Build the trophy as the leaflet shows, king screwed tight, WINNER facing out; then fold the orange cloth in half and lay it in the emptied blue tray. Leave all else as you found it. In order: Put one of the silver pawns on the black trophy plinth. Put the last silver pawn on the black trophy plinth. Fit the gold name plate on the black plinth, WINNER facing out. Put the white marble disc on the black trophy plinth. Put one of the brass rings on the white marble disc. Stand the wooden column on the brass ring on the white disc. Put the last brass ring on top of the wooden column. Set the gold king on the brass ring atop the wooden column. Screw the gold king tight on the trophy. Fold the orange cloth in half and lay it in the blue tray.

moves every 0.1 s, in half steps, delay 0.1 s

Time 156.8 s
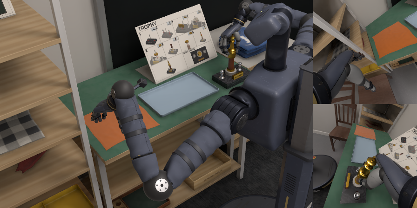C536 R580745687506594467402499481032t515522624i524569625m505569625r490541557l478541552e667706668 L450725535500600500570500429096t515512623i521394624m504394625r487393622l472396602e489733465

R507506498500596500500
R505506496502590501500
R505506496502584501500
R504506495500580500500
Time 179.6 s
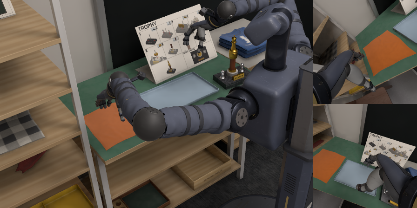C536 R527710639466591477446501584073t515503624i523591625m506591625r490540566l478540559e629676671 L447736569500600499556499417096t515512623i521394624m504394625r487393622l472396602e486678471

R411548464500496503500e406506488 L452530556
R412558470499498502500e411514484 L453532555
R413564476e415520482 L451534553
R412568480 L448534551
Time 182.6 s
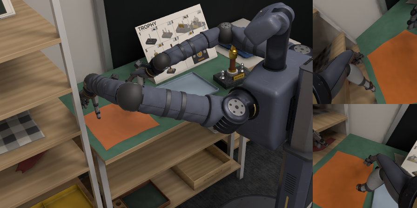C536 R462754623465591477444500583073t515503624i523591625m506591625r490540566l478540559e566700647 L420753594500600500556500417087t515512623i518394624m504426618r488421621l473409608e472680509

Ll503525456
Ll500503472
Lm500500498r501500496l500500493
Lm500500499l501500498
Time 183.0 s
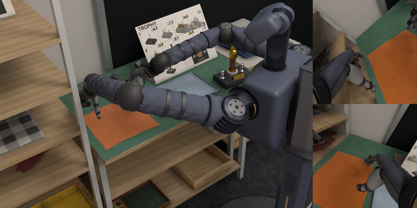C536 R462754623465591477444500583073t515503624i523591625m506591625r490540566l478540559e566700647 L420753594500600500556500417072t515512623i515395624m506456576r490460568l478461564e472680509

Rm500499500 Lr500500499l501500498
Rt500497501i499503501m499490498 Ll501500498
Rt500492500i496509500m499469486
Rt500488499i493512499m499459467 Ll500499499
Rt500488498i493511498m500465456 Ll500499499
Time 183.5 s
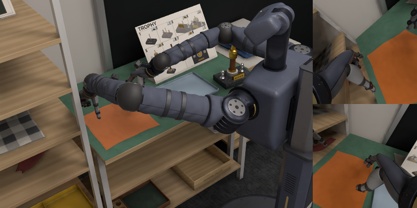C536 R462754623465591477444500583072t515500625i522595626m506578622r490540566l478540559e566700647 L420753594500600500556500417072t515512623i515395624m506456575r490460566l479462560e472680509

Rm501483465
hold
Rm501499493
hold
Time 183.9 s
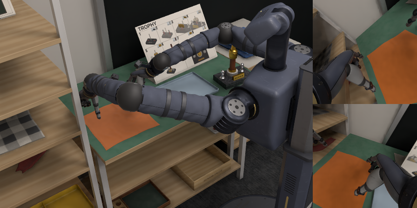C536 R462754623465591477444500583072t515488623i515606624m506544577r490540566l478540559e566700647 L420753594500600500556500417072t515512623i515395624m506456575r490460566l479461560e472680509

hold
hold
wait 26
R500532497t500513502i500493502e500530503 L500534500t500493502i500513502
R500560497500498500500t500518502i500488502e502564507 L502562501500502500500t500488502i500517502
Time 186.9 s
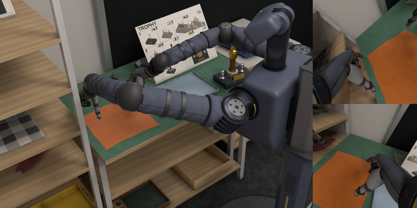C536 R462754623465591477444500583072t515488623i515606624m506543574r490540566l478540559e566700647 L420753595500600500556500417072t515512623i515395624m506456575r490460566l479461560e472680509

R500582500t500516501e504586505 L502584501t500489501i500516501e497518508
R499588502t500512500i500488500e506590499 L500590500t500489500i500511500e490528520
R500582500500500503500t500512500i500490500e506586492 L500584500t500491500i500511500e490530523
R500572497t500507500i500489500e506568489 L500574500t500490500i500510500e495520529
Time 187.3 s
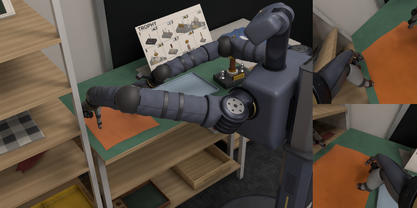C536 R462770623466591476444501583044t515507624i515590626m506543574r490540566l478540559e566716647 L420770595500600500555500417047t515498625i515415626m506456575r490460566l479461560e470685513

R498554499t500506500i500489500 L500556500t500490500i500505500e500500536
R500540500500500500500t500503500i500491500 L500540500t500491500i500503500e503494532
R502524501i500496500 L498520499t500502500i500502500e501494521
Rt500502500i500498500 Lt500493499i501512498m500500498r500500499l500500499
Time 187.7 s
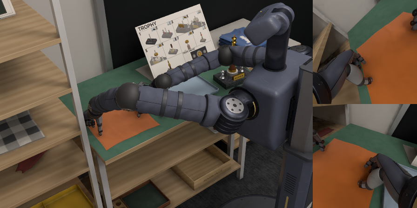C536 R462779623465591476444500583031t515515624i515578626m506543574r490540566l478540559e567726645 L420779595500600500556500417033t515487625i515422626m506456575r490460566l479461560e470687519

Ri500495499 Lt501478496i503527493m500500497r500500497l500500497
Rt500510499i501486498m500500498r500501498l501500498 Lt503462490i505538486m500500497
Rt501519497i502479496m500500497r500500497 Lt500502500i499489502m500500501r500500501l500500501
Rt500501500i500501501m500500501r500500501l501499501 Lt499509503i497482506
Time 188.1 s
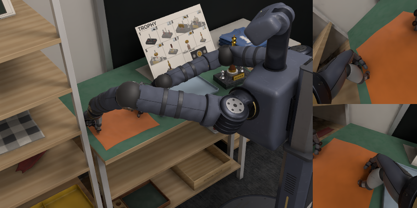C536 R462779622465591476443500582022t516519624i516568624m506543573r490540565l479540559e567726645 L420779594500600500556500417000t517463620i519453617m506456572r490460563l478461557e470687520

Rt499502501i499501502m500500502 Lt498508504i497488507
Rt499499501i499502502 Lt499498501i499501501m500500501
L500508500t500493500i500504500
Rt499505500i500494500 Lt500492500i500506500
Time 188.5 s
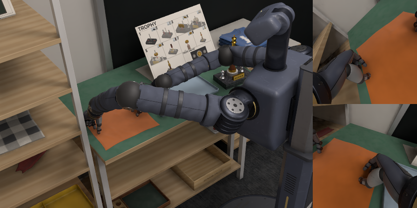C536 R462779623465591476444500583014t516525624i516566626m507543574r490540566l479539560e567726645 L420779594500600500556500417012t515473624i515436626m506457574r490460566l478461560e470686520

Rt499505500i500494500 Lt500495500
Rt499505500i500493500 Lt500495500i500506500
Rt499505500i500492499 Lt500496500i501507500
Ri501492499 Lt500496500i501507500
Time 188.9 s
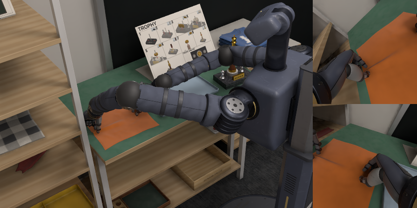C536 R462779623465591476444500583007t515530624i516561626m507543574r490540566l479539560e567726645 L420779595500600500556500417003t515466624i516440626m506457574r490460566l478461560e470686520

Rt500505500i501492499 L498510499t500495500i501508499
Rt500505500i501495500 Lt500495500i501508498
R497510500t500506500i501495500 Lt500495500i501507498
Rt500507499i501495499 Lt500494500
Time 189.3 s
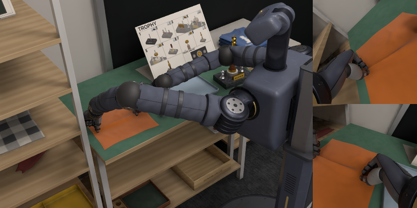C536 R462779622465591476444500583000t516533625i517553626m507543574r490540566l479539560e567726645 L421779595500600500556500417000t515462625i516447626m506457574r490460566l478461560e470687520

Rt499507499i500495498 Lt500493499
Rt499507499i500497499 Lt500497499
Lt500493497
Rt499508499 Lt501489496i502510497m500500497r500500498l501500498
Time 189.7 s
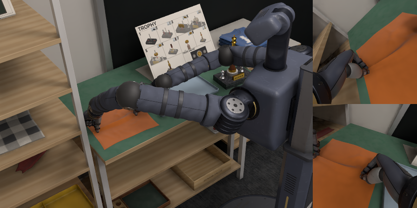C536 R462779622465591476444500583000t516537625i517548625m507543574r490540566l479539560e567726645 L421779594500600500556500417000t515461625i516447626m506457574r490460566l478461560e470686520

Rt499509499 Lt501486496i502512496r500500497
Lt501488496m500500497l501499497
Lm500500497r500500497
Rt500510496i501493497m500500499r500500499l500501499 Lt501489496i502511496m500500497r500500497l501500498
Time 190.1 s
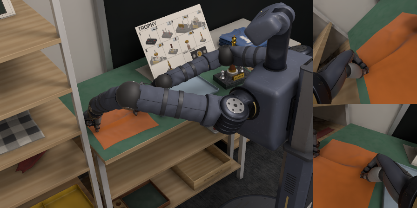C536 R462779622465591476443500582000t515538626i517550625m507543574r490540566l479539560e567726645 L421779594500600500556500417000t515458624i517449625m506456571r490460563l479460557e470687520

Rt501514495i502489496m500500497r500500497l500500497 Lm500500497l500500498
Rt500515494i502487495 Lm500500497r500500497l500500498
Rm500500497r500500497l501500497 Lm500500497l500500498
Rm500500497r500500497l501501497 Lm500500497r500499497l500499498
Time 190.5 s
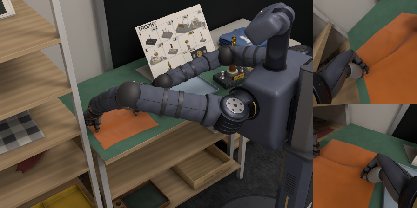C536 R462779622465591476443500583000t515538626i517548624m507543572r491540564l479539557e567726645 L421779594500600500556500417000t514458624i517449626m506456567r490460560l479460554e470687520

R499510502t501516495i502490496m500500497l500500498 Lm500500497l500499498
R500502503504500495500t500507497i500499499m500500499r499500500l501500500 Lm500499498r500499498l500499498
R501494506506500489500t500491499i499516502m500500503r500500502l500500502 Lm500499498r500499499l500499498
R502492504511500483500t500480499i498525501m500500505r500501504l500500504 Lr500499499
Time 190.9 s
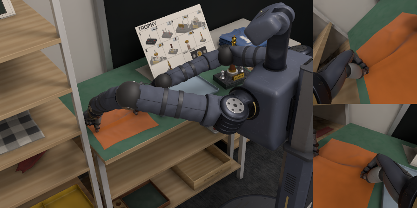C536 R462778623467592478444500583000t515539625i517550625m507543569r490540562l479539556e566726645 L420779595500600500556500417000t514458625i517449626m506456564r490459557l478459552e470687520

R503498502516500477500t500479500i498525500e478488473
R503502502515500474500r500500502 Lr499499499
R503506502513500477500r500500501l500500501 Lr499499499
R502504501508500486500
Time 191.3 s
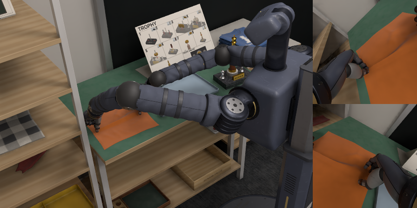C536 R464777624483598487444502583026t515518625i515575625m507543574r491540565l479539559e562723640 L420779595500600500556500417000t515458625i517449626m506455563r490458556l478458551e470686520

Lr500499500
hold
hold
R499518502
R499526502
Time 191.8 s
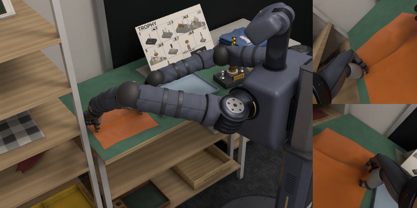C536 R464777624487598489444502583028t515517625i515576625m507543574r491540566l479539560e560721638 L420779595500600500556500417000t514458625i517449626m506455563r490457556l478458551e470686520

R499524502
hold
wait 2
Rt500506500i500496501
hold
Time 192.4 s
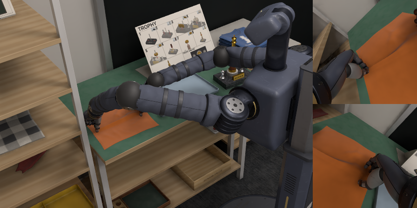C536 R464779624487598489444502583028t515517625i515576625m507543574r491540566l479539560e560723638 L421779595500600500556500417000t514458624i517449626m506455563r490457556l478458551e470686520

Rt500506500i500495500
Rt500505500i500492500
Rt500505500
Rt500505500i500493500
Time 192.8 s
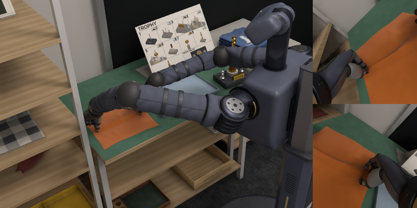C536 R464779624486598489444501583019t515524625i515573626m507543574r491540566l479539560e560723638 L421779595500600500556500417000t514458624i517449626m506455563r490457556l478458551e470686520

Rt500505500i501491499
Rt500505500i501491499
Rt500505500i501492500
Rt500505500i501494500
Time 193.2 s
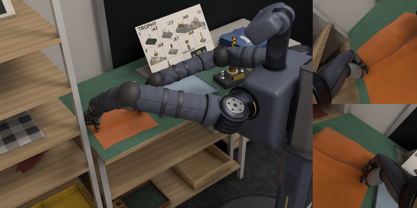C536 R464779624486598489444501583009t515530625i515565626m507543574r491540566l479539560e560723638 L421779595500600500556500417000t514458624i517449626m506455563r490457556l478458551e470686520

Rt500505500i501493500
Rt500505499i501492499
Rt500505499i501492499
Rt500505500i501493499
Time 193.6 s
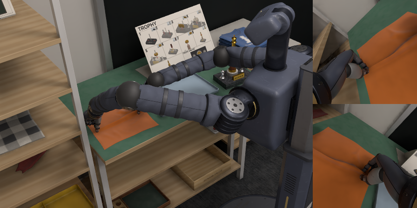C536 R464779625486598489444501583000t515536625i516558626m507543574r491540566l479539560e560723638 L421779595500600500556500417000t514458624i517449626m506455563r490457556l478458551e470686520

R498510499i500494499
Rt499503500i500495499
Rt500506500i501494499
Rt500507499
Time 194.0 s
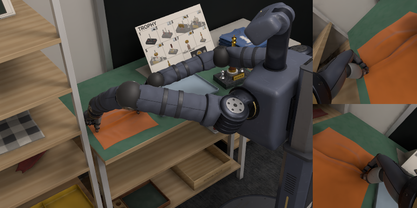C536 R464779624487598489444502583000t515539625i516554626m507543574r491540566l479539560e560723637 L420779595500600500556500417000t514458624i517449625m506455563r490457556l478458551e470686520

Ri501498499 L500502500501500498500t502493498i501506498m500500501r500500501l500500501
Rt500507498i501493498 L502494501501500496500t501508500i499491501m500501506r500502504
Rt501512496i502488496m500500497r499500497l500500498 L505492504503500492500t501522500i498478500m500499508r500503508l501503506
Rt501514495i502486495l501500497 L509496505505500486500t501523500i498477500m500501509r500501505l501502505e499504492
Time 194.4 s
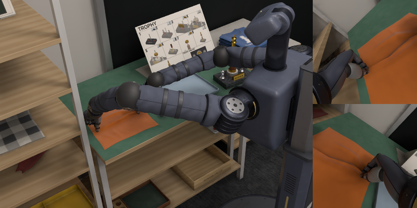C536 R464779624487598489444502583000t515540626i517553626m507543574r491540566l479539560e560723637 L421778595501600500556500417000t514459625i517448626m506456564r490458557l478458552e470686519

Rm500500497 L508502503504500488500t500518500i498482499m500502505r500500503e500502497
Rm500500497r500500497l501501497 Lm500501504r500500502l500500502
Rm500500497 L499508502501500498500r500501503l500500502
Rm500500497r500500497l500500498 Li500499500r500500502
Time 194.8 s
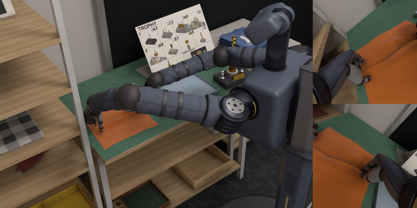C536 R464779624487598489444502583000t515540625i517553626m507543570r490540562l479539556e560723637 L423776595508600503555498417026t515482625i515425625m507457573r490459563l478460557e470687518

Rm500500497r500501497l500500498 Lr500500502l500500502
Rm500500497l500500498 L499510502
Rm500500497r500501497l500501498 L497516500l501500501e501496511
Rm500500497l500501498 L497520500e504492518
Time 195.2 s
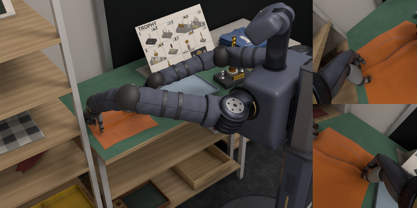C536 R464779624487598489444502583000t515540625i517553626m507544566r490541559l479540554e560723637 L423777595508600503556498417028t515483625i515424625m507457574r490460566l478461559e470688518

Rm500501498r500501498 L497520500e502496517
Rl500501499 L500518500e501498511
Rm500501499r500501499l500501499 L498512499e501498506
Rr500501499 L498510499500498500500e500498503
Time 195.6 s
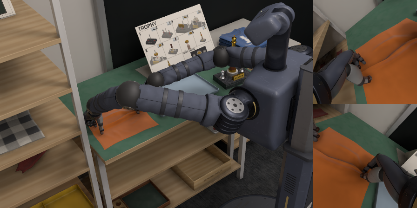C536 R464779624487598489444502583000t515540625i517553626m507544563r490542557l478541552e560723637 L422779596508600504556498417028t515483625i515424625m507457574r490460566l479460559e470687521

Le502498501
L498510499500500500500
hold
Lt500498500i500501500
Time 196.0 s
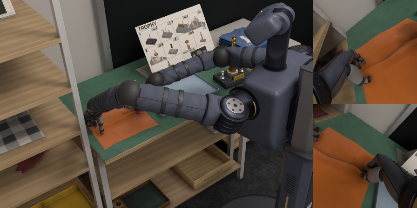C536 R464779624487598489444502583000t515540625i517553626m507545563r490543556l478542551e560723637 L422779596508600504556499417028t515483625i515424625m506457574r490460566l479460559e470686521

Lt500494500i500505500
hold
Lt500495500i500505500
Lt500495500i500505500
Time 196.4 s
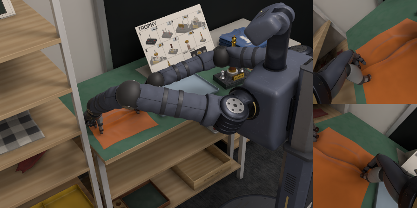C536 R464779624487598489444502583000t515540625i517553626m507545563r490543556l478542551e560723637 L422779596508600504556499417022t515478625i515427625m507457574r490460566l479460559e470686521

Lt500495500i500505500
Lt500495500i500506500
Lt500495500i500506500
Lt500495500i500506500
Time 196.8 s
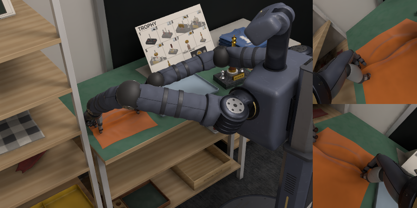C536 R464779624487598489444502583000t515540625i517553626m507545563r490543556l478542551e560723637 L422779596508600504556499417015t515473625i515430626m507457574r490460566l479460559e470686521

Lt500495500i500507500
Lt500495500i501507500
Lt500495499i501508499
Lt500495499i501509499
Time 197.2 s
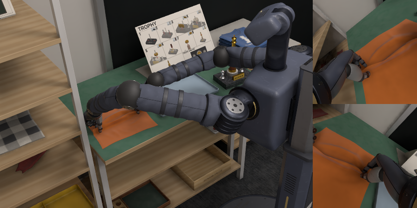C536 R464779624487598489444502583000t515540625i517553626m507545563r490543556l478542551e560723637 L422779596508600504556499417006t515467625i515436626m507457574r490460566l479460559e470686521

Lt500495500
L500510500i501506500
Lt500497500i501506500
Lt500495500i501507500
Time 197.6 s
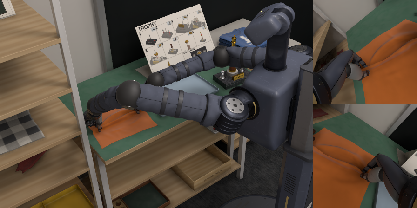C536 R464779624487598489444502583000t515540625i517553626m507545563r490543556l478542551e560723637 L422779596508600504556499417000t515463625i516442626m507457574r490460566l479460559e470686521

Lt500494499i501508498
Lt499494500i501509498
Lt500494499i501504499
Lt500492497i501508497m500500499r500500499
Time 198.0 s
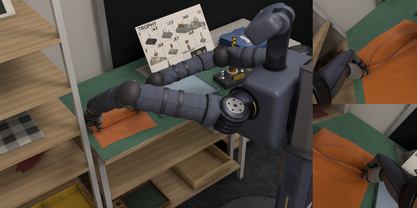C536 R464779624487598489444502583000t515540625i517553626m507545563r490543556l478542551e560723637 L422779596508600504556499417000t515462626i516447626m507456574r490460566l479460559e470686521

Lt501488495i502513495m500500497r500500497l500500497
Lt501487495i502515495
Lm500500497r500500497
R498504499t502521491i504479491m500500501r500500501l501500501 L500504500t502479492i504522491m500500497r500500497l501500498
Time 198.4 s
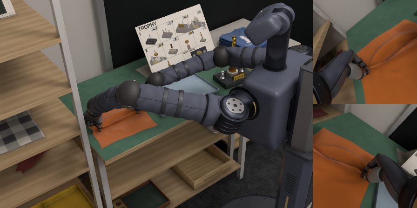C536 R464779624487598489444502583000t515540625i517553626m507545563r490543556l478542551e560723637 L422779595508600504556499417000t515461625i516447626m507456572r490460564l479460557e470686521

R498494499t503530486i506470485 L500494500t503469486i506530485m500500497l501499498
R500486500t503531485i506469484 L499486502i506530484m500500497r500500497l501499498
R500482500r499501499 L500480500t503468485m500500497r500500497l500500498
R500488500m500500499l500500499 L500486500m500500497l500500498e500496490
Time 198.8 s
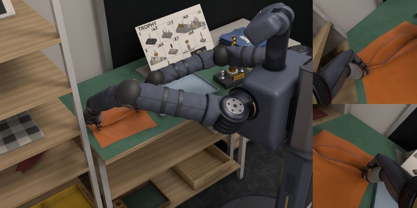C536 R464776624487599489444502583000t515540625i516553626m507545564r490543557l479542552e560722638 L422776595508600504556499417000t515462625i517448626m507456568r490460561l479460554e470685521

Lm500500497r500499497l500500498e499502492
Lm500500497l500499498
hold
Lm500499498r500499499l500499499
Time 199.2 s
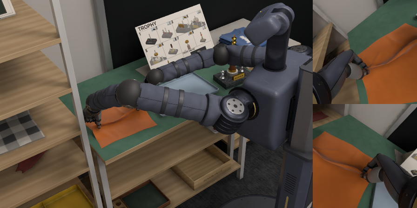C536 R464774624487599489444502583000t515540625i517553626m507545563r490543556l478542551e560721638 L422774595508600504556499417000t515461625i517448626m507456564r490459557l479459552e471684519

hold
Lr499499499
L500506500r499499499
R501506498
Lr500499499
R500506500
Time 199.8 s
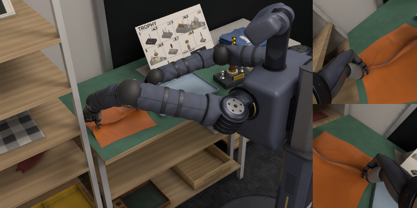C536 R464774624487598489444502583000t515540625i517553626m507545563r490543556l478542551e560721638 L423774596508600504556499417000t515461625i517448626m507455563r490458556l478458551e471684519

hold
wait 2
R500504500
R500498500e500496500 L500498500e500492500
R498486499e500484500 L500486500e500480500
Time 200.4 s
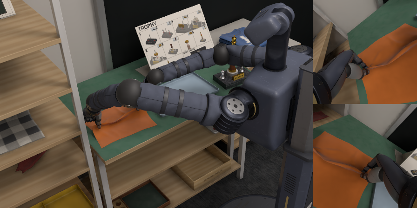C536 R464774624487598489444502583000t515540625i517553626m507545563r490543556l478542551e560721638 L423774596508600504556499417000t515461625i517448626m507455563r490457556l478458551e471684519

R498474499e500470500 L500474500e500468500
R500464500e502462501 L500464500e500460500
R500456500e500456503 L500456500e501454498
R500462500e502458501 L500462500e501458498
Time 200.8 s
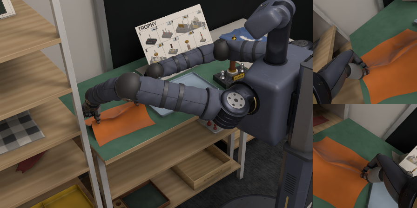C536 R464766624487598489444502583000t515540625i517553626m507545563r490543556l478542551e561715638 L423766596508600504556499417000t515461625i517448626m507455563r490457556l478458551e471678519

R500468500e502462501 L501470498e500462500
R500472500e502464501 L500472500e500464500
R497470500e500464500 L500468500e500464500
R498472499e500466500 L500472500e500466500
